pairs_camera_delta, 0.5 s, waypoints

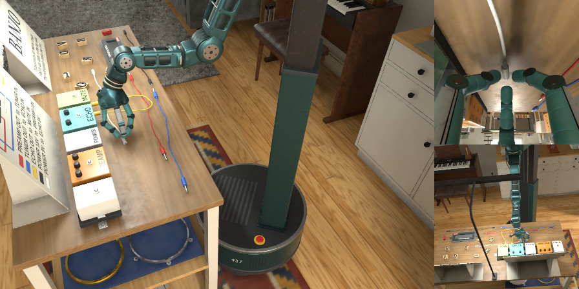R -310 -37 1242, 18 93 31, 97 -13 -18, 18, tips 0 -18 151, 15 9 151, -14 8 150. Base. Camera 1668, 1 -74 -68

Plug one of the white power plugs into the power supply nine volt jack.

position x=+1 y=+17 z=+12 rotation rx=-0.1 ry=-0.2 rz=+0.1 grip=+4 thumb thumb_x=+0 thumb_y=-1 thumb_z=+1 index index_x=+1 index_y=+1 index_z=+1 middle middle_x=-2 middle_y=+1 middle_z=+2 | base forward=+0 left=+0 turn_left=+0.0
